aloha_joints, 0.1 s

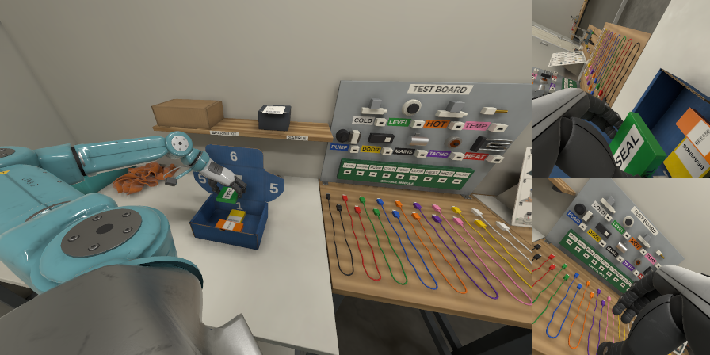R joints 67 40 -35 124 54 -80 28, 524 -126 1089, 29 19 -94, 79 51 35, 36, tips 15 22 124, 21 72 125, 5 72 126. L joints 93 124 -92 116 118 -49 -74, 313 530 958, 26 22 -94, -68 73 -2, 61, tips 15 -8 124, 21 -84 125, 4 -84 125. Torso joints 268. Base. Head 54 34. Camera 136 72 1342, 49 67 -56, 81 -59 0
[1.630, 2.166, -1.600, 2.025, 2.058, -0.849, -1.286, 0.63, 0.015, -0.008, 0.124, 0.021, -0.084, 0.125, 0.004, -0.084, 0.125, 1.173, 0.698, -0.610, 2.162, 0.951, -1.405, 0.493, 0.37, 0.015, 0.022, 0.124, 0.021, 0.072, 0.125, 0.005, 0.072, 0.126, 0.268, 0.000, 0.000, 0.000, 0.942, 0.593]

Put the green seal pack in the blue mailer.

[1.669, 2.098, -1.807, 1.944, 2.078, -0.729, -1.447, 0.48, 0.015, -0.018, 0.124, 0.021, -0.079, 0.125, 0.005, -0.079, 0.124, 1.172, 0.698, -0.610, 2.163, 0.951, -1.404, 0.493, 0.37, 0.015, 0.021, 0.124, 0.021, 0.072, 0.125, 0.005, 0.072, 0.126, 0.268, 0.000, 0.000, 0.000, 0.942, 0.593]
